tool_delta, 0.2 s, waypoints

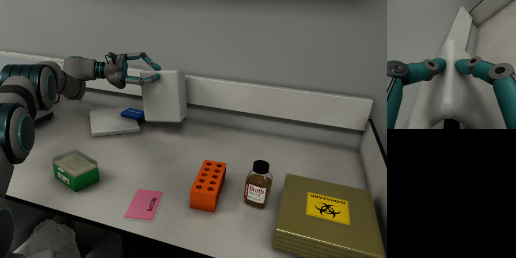R -124 305 1125, 100 4 4, -3 97 -24, 19, tips 0 -19 177, 13 8 177, -20 12 178. Camera 569, 1 42 91, 100 -3 0

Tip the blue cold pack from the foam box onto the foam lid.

R494498482500502501485t498520489i487496493m527479478
